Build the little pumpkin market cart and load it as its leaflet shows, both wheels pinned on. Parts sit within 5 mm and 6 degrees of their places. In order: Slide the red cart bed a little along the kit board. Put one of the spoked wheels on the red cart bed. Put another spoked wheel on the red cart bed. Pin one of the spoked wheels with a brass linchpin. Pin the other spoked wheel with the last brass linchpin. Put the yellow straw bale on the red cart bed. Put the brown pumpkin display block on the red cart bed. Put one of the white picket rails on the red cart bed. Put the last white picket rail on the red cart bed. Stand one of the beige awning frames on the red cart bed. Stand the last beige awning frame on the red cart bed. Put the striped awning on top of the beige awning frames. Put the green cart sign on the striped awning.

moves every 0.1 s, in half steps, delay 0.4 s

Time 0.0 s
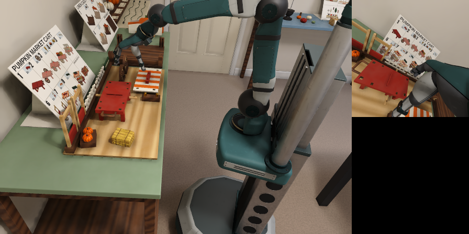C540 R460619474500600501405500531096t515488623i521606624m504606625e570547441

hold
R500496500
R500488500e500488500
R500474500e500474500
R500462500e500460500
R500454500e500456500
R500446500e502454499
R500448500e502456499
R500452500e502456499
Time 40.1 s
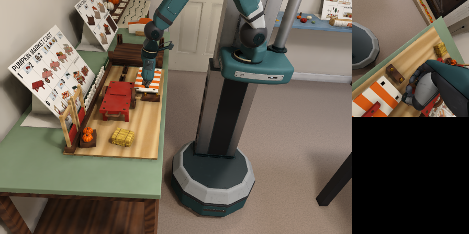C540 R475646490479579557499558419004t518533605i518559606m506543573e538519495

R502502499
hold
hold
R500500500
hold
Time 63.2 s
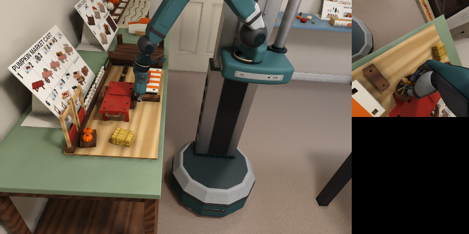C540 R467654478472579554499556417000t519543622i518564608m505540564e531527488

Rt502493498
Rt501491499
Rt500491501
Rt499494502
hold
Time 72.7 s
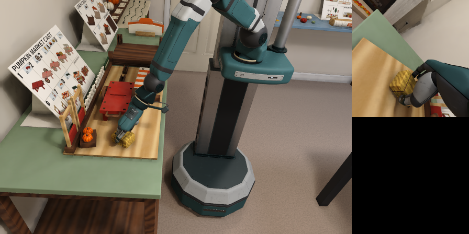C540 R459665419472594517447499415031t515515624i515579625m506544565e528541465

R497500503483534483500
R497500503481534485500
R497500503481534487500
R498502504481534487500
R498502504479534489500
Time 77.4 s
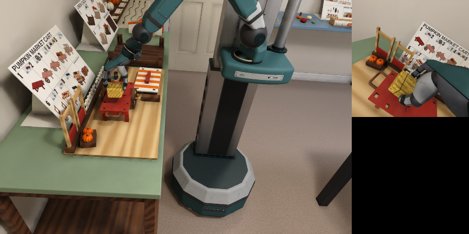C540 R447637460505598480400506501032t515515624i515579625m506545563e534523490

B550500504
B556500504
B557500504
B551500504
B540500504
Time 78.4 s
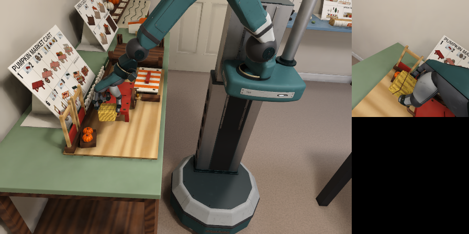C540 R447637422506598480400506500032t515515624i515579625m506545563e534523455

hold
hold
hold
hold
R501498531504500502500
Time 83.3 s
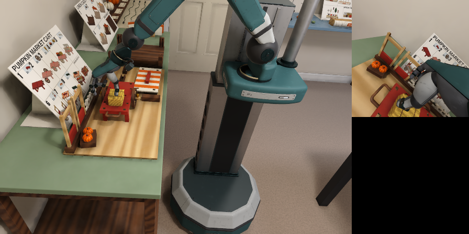C540 R439636445502600496400501493043t515507624i515587625m506544574e532523461

hold
R511496470498496501500t500506500i500494500
R520492435498490501500t500512500i500488500
R519490403497486503500i500488500
R502496392496484501500t500510500i500488500
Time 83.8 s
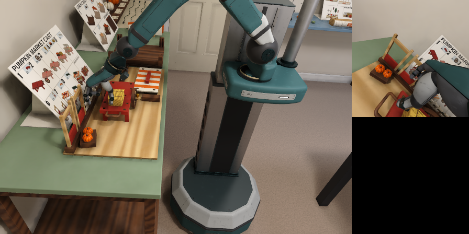C540 R436641440501600495400501491043t515507624i515586625m506544574e527528458

R459516419498490501500t500509500i500495500
R425538460t500503500i500495500
R436558487i501495499
R468564496t500502500i500498500
R493544498t500504499i500496499
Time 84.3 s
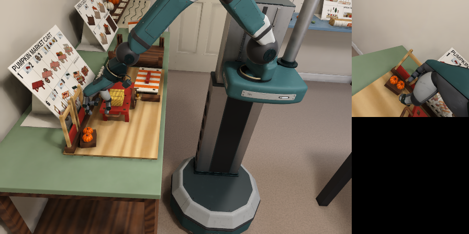C540 R437640421501600494402499481024t515519624i515572625m506543574e528528452

Rt500503500i499501500
R500502503t500504499i500496499m500500499
Rt500499500i500502500m500500501
R500500500t501503500i501497500m500500499
Rt501507499i501494499m500500497
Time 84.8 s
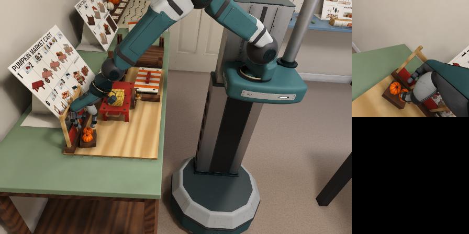C540 R427652418501600494402499481016t515525624i515568625m506543574e517541448

Rt501510498i501490498
Rt499497501i499503501m500500501
R500504500t499493501
R500524500
R502544499
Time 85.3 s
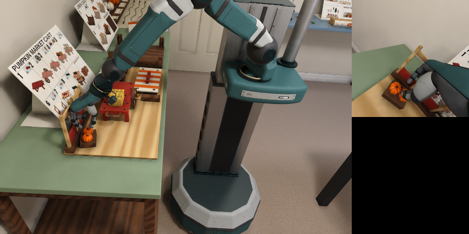C540 R427652418500600494402499481009t516530623i516564624m506543572e517541448

R502548499i500501500
R500536500
R501518502
hold
R500500500
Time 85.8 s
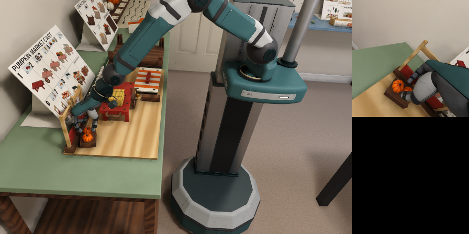C540 R427658418500600494402499481016t515525624i515568626m506543574e515544448

hold
Rt500504500i500495500
hold
Rt500504500i500494500
Rt500504500i500494500
Ri500494500
Rt500503500i501494500
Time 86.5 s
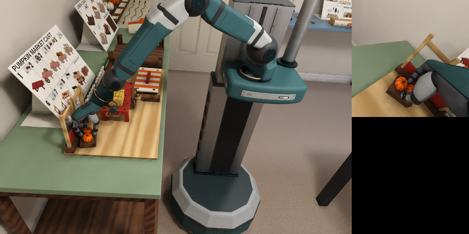C540 R427662418500600494402499481016t515525624i515568626m506543574e514547447

Rt500501500i501496499
Rt500506498i501493497m500500498
Rt501511497i502490496m500500497
Rt501507498i501494498m500500497
R500496500t500505499i500497499m500500497
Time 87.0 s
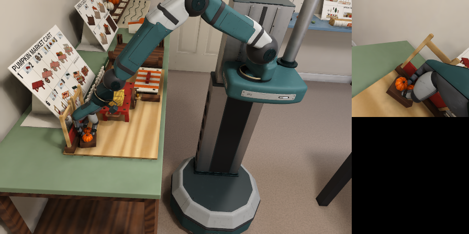C540 R427662418500600494402499481008t515529624i515561626m506543574e514547447

R503470503m500500497
R505438509i500496499m500500497
R514406528500504500500t501505499m500500497
R522388547500508500500m500500497
R527380561499510498500i501495498m500500497
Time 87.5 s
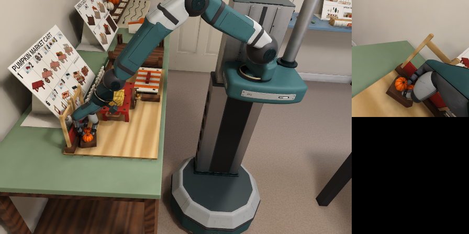C540 R427661418500600494402499481006t515530624i516559625m506544571e514547447

R528386566500512497500t501506498i501493498
R527416561500510497500t501508498i501492498m500501498
R525448553502508499500t501509497i501491497m500501498
R513476533t501510497i502490496m500501498
Rt501509498i501492497
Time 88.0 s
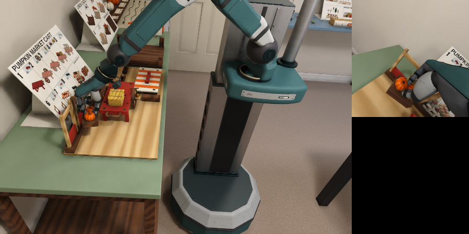C540 R431638426499600493401498485007t515530624i516559625m507544566e525530453

R500500503t501505499i501496499
Rt500504499i500497499
Rm500499501
hold
Rm500500502
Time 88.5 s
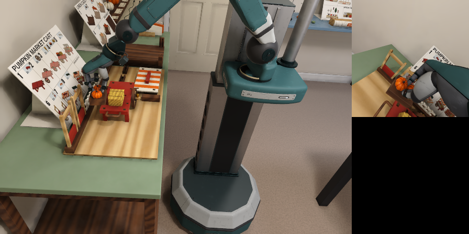C540 R436626436500600494400499491006t515531624i516558625m507545563e534522458

hold
B499500500
B491500501
B476500502
B460500502
B451500502
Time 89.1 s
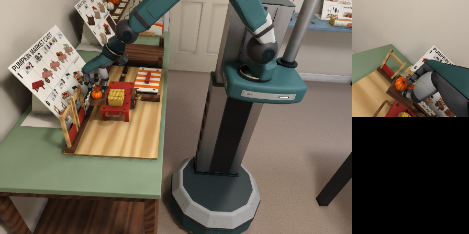C540 R436626436500600494400499491007t515531624i516559625m507545565e534522458

B450500503
B457500503
B471500502
R500500497500502500500
hold
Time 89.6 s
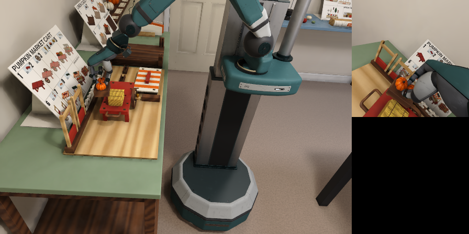C540 R436626452500600494400499490007t515531624i516559625m507545565e535522472

hold
hold
R500498506500500500500
hold
hold
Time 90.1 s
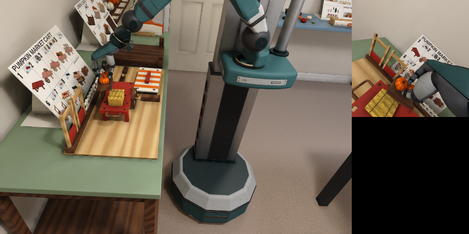C540 R437626460500600493400499490007t515531624i516559625m507545565e535522484

R500500500
hold
hold
R530494516500502500500
R560490538500504503500
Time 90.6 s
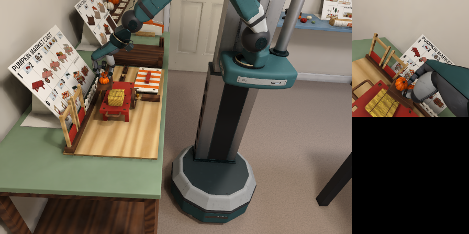C540 R437626461500600493400499490007t515531624i516559625m507545565e535522484

R584490559500508503500
R583500571500510503500t501506499i501495499
R535528570500512503500t501507498i501493498m500500499
R483556563500512503500t501508498i501492498m500500498
R465572542501508502500t501506498i501493498
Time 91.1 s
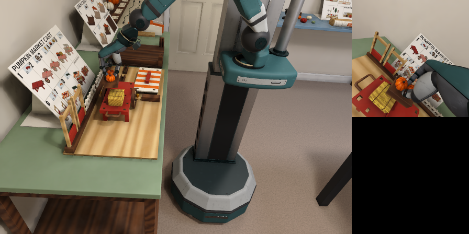C540 R445625466498600493400498492007t515531624i516559625m507545565e540518486

R476568521t501508498i501492497
R494542508t501509498i501491497
R498516504t502511497i502490496
R500504503t501507498i501494498m500500499
Rt501504499i501497499m499500500
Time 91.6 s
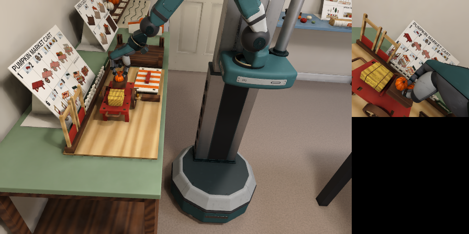C540 R448636479496600494400496501006t515531624i516559625m507545563e539518490

Rm500500501
Ri500496499
Rm500500502
hold
R500500500
R500510500500502500500
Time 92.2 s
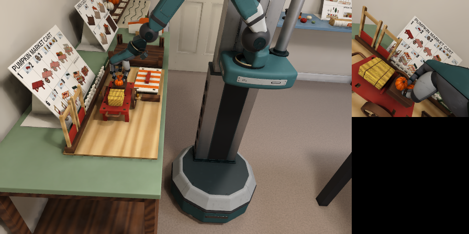C540 R448640480495600494400495501006t516531624i516559625m506545563e535521490

R498520501497502500500
R498516501
R498508501500500500500
hold
hold
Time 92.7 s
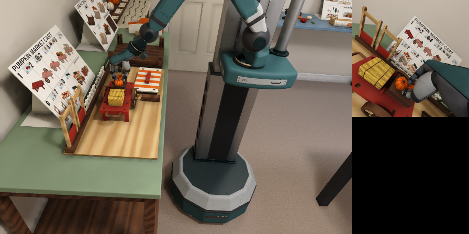C540 R448640480495600494400495501006t516531624i516560625m506545565e535521490

hold
Rt500502499i500498499
Rt500501500i500501500
Rt500498500i500502500
Rt500496500i500504500
Rt500496500
hold
Rt500500501i499503500m500500502
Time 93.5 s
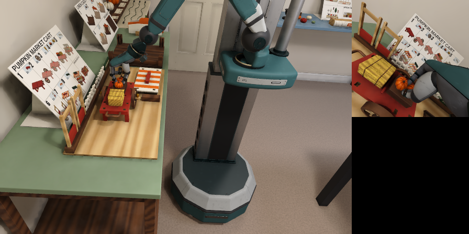C540 R447643480495600494400495502007t516531624i516560625m506545565e533523490

Rm500499505
R500488500m500500504
R500468500t499500500i500501500m500501503
R501450502m500500502
R500440503m500500502
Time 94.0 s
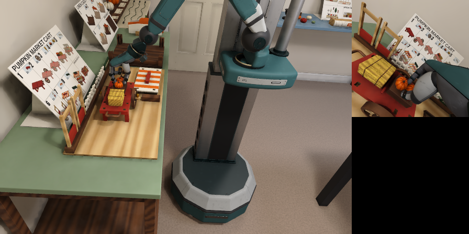C540 R447643480495600494400495502013t516527624i515565625m506545566e533522490

R483448523503500500500m500500502
R457466557509502498500m500500502
R433492585513502497500m500500502
R424514598514500498500
R424528604514500498500m500500502
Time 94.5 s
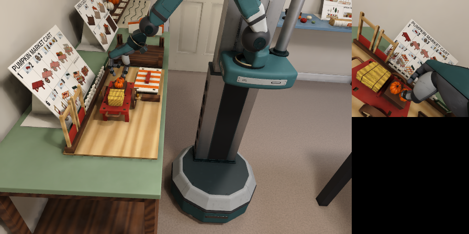C540 R447632481495600494400495502014t515527625i515567625m506544571e539518491

R423532607513500497500
R425536606513500497500m500499501
R427542601511500498500
R444552578510500499500
R470566545
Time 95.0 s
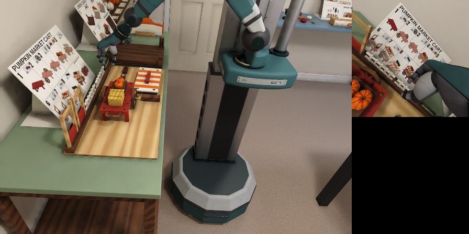C540 R430633504498600505400498502014t515527625i515567625m507544573e530525497

R489558518
R498532504
R501510502
hold
hold
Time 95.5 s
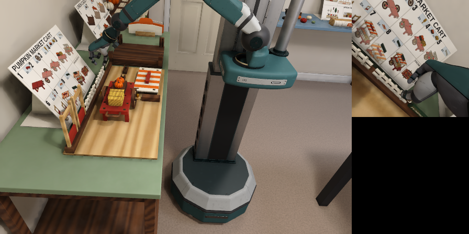C540 R417646522501599512400501502013t515527625i515567625m507543574e516541506

hold
R497522500t500502500i500499500
R497540500t501507499i501495499m500500499
R499544498t500502500i500499500m499500500
R499532498t501506499i501495499m500500499
R500518500500500500500t499500500i500498500m500500501
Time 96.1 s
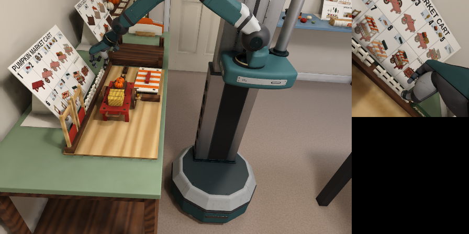C540 R416649523500599512400500502013t515527625i515567625m507543574e515543507

R500506500t500503499m500501500
Rt499498501i499500501m500500501
Rt500503499i500498499m499500500
Rt500503501i500497501m500500501
Rt500504500i500496500
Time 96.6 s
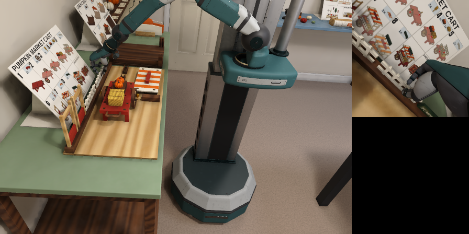C540 R416657523500599512400500502005t516533624i516562625m506543573e512549507

Rt500503501
Rt500504500i501495500
Rt500505500i501496500
Rt500505500i501495500
Rt500502499i500498499
Rt501505498i501494498m500500498
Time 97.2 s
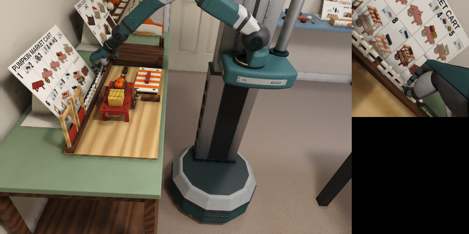C540 R416657523500599512400500502000t515536624i516559625m506544575e512549507

Rt501509496i501490496m500500497
Rt501511496
R500496500i502490496m500500497
R500480500m500500497
R500458500m500500497
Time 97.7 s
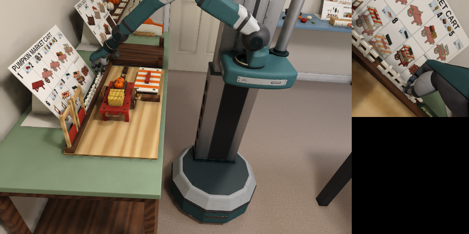C540 R416657523500599512400500502000t515539624i516556626m506544574e512549507

R502430499m500500497
R502412499
R500410500i501490497m500500497
R500424500
R500456500m500500497
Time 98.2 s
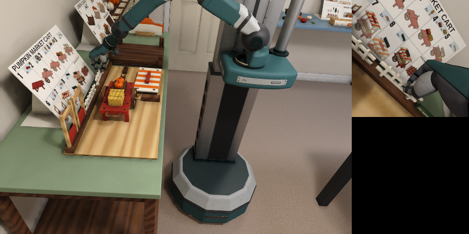C540 R416652523500599512400500502000t515539624i517555625m506544569e513546507

R500482500
Rm500501497
hold
R500500500
hold
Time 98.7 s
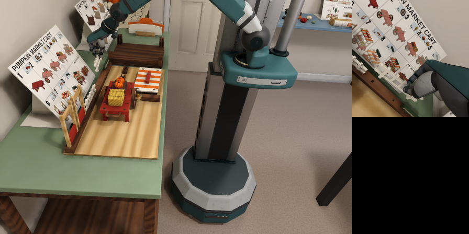C540 R416634523500599512400500502000t515539624i517555626m506544565e520537506

hold
B504500500
B515500499
B531500498
B545500497
B555500497
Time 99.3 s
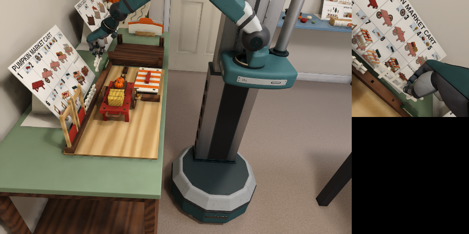C540 R416634523500599512400500502000t515539624i517555626m506545563e520537506

B557500497
B555500497
B546500497
B534500498
Rt503510497i501490496 B517500499
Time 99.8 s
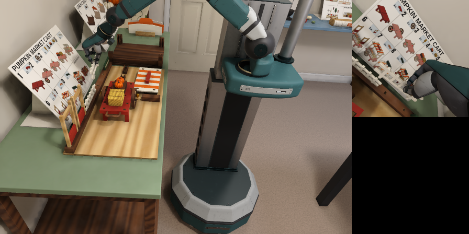C540 R416634503500599512400500503000t515539624i517555626m506545563e519537489

hold
hold
hold
hold
hold
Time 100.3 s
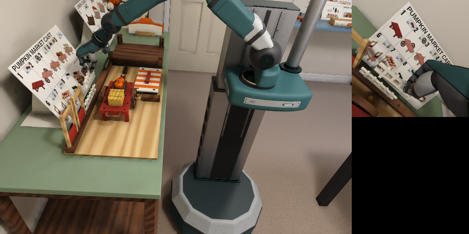C540 R415634487500599512400500504000t516539624i517555625m506545563e519537469

hold
hold
hold
R512470495
R527444492498502501500
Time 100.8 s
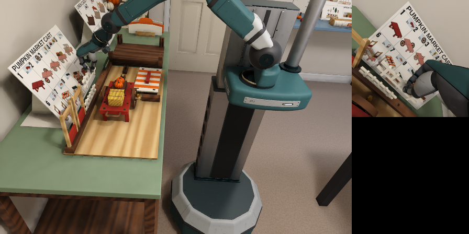C540 R415634487500599512400500503000t516539624i516555625m506545563e519537469

R561438481498502504500
R593456472497504505500
R611476466495504507500
R617492464495504507500
R616508465495504507500t501510497
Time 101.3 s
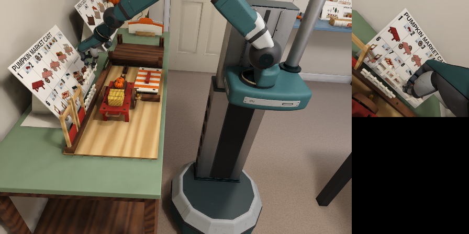C540 R419627486499599511400499504000t516539624i516555625m506545563e522532468

R607522467495504507500
R593542472495502504500
R571560478497502503500
R541570486
R516566494
